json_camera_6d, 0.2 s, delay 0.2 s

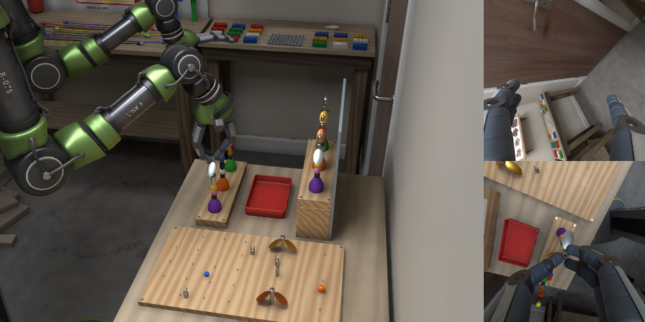R -67 -15 1265, -5 85 52, -96 10 -26, 2, tips 0 -10 145, 12 11 146, -12 6 146. L -75 -286 1578, 77 29 57, -51 82 26, 126, tips 0 75 145, 12 -74 147, -12 -74 147. Base. Camera 826, -1 -85 -53
{"right": {"position": [-0.067, -0.015, 1.265], "rotation": [0.271, 0.510, -0.817, -0.961, 0.097, -0.259], "gripper": 0.002, "thumb": [0.000, -0.010, 0.145], "index": [0.012, 0.011, 0.146], "middle": [-0.012, 0.006, 0.146]}, "left": {"position": [-0.075, -0.286, 1.578], "rotation": [0.395, 0.486, -0.779, -0.508, 0.822, 0.256], "gripper": 0.126, "thumb": [0.000, 0.075, 0.145], "index": [0.012, -0.074, 0.147], "middle": [-0.012, -0.074, 0.147]}, "base": [0.000, 0.000, 0.000]}

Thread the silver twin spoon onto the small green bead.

{"right": {"position": [-0.067, -0.010, 1.269], "rotation": [0.268, 0.511, -0.817, -0.962, 0.095, -0.255], "gripper": 0.000, "thumb": [0.000, -0.008, 0.144], "index": [0.012, 0.008, 0.145], "middle": [-0.012, 0.006, 0.145]}, "left": {"position": [-0.074, -0.286, 1.578], "rotation": [0.395, 0.487, -0.779, -0.509, 0.822, 0.256], "gripper": 0.126, "thumb": [0.000, 0.075, 0.145], "index": [0.012, -0.074, 0.147], "middle": [-0.012, -0.074, 0.147]}, "base": [0.000, 0.000, 0.000]}
